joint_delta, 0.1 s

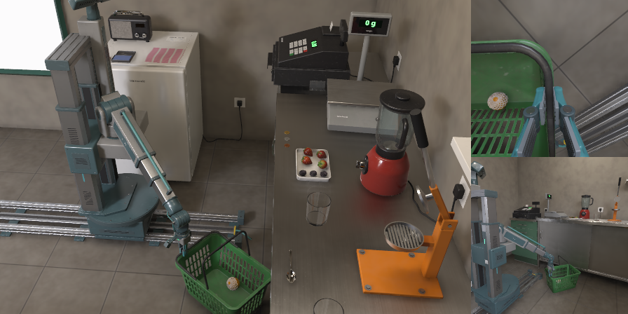R joints 46 58 97 97 0 -58 -97, 436 -397 247, 0 0 -100, -78 62 0, 9. Torso joints 333. Base. Camera 838 -2022 2053, -7 80 -59, 100 9 0

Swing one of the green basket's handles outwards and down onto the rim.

R500498500500499501499499
